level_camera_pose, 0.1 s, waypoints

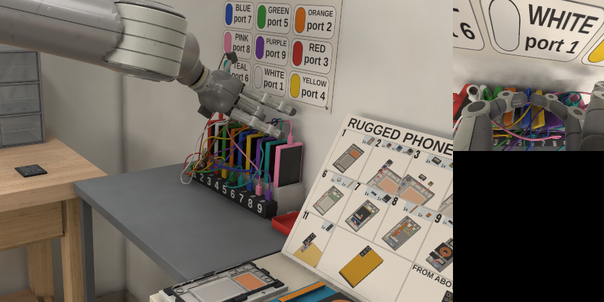R 80 284 1228, 70 56 44, 58 -10 -81, 3, tips 0 -14 158, 30 123 159, 0 12 160, -30 123 159. Base. Camera 473, 1 29 96, 100 -4 0
R520571557570556544558490419003t500500500i500500500m500500500r500500500 B500500500

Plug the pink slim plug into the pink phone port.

R520573558570557543558491419002t500500501i500502498m500498500r500502498
